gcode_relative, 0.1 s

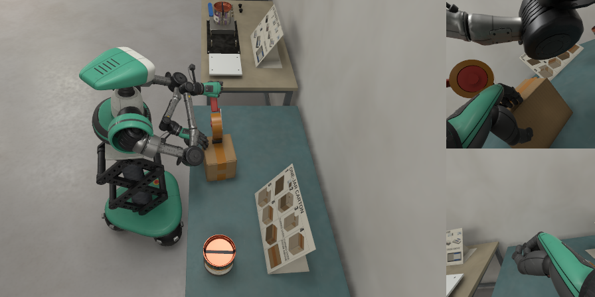R 509 74 1138, 47 64 -60, 87 -46 20, 0, tips 34 65 102, 20 42 64, 5 40 64, -10 37 60, -23 34 58. L 360 -138 910, 45 -24 -86, -76 40 -51, 58, tips 15 -10 124, 21 -82 125, 4 -85 126, -12 -84 121, -27 -86 109. Base. Camera 194 -1206 2209, 17 62 -77, 97 -22 4

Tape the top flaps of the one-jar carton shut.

T1 G91 G1 X0.1 Y7.8 Z-4.9 A-1.2 B0.1 C0.0 S0.0
T2 G91 G1 X0.0 Y0.0 Z0.0 A0.0 B0.0 C0.0 S43.3
T2 M100 (middle) 0.1 1.4 -0.4
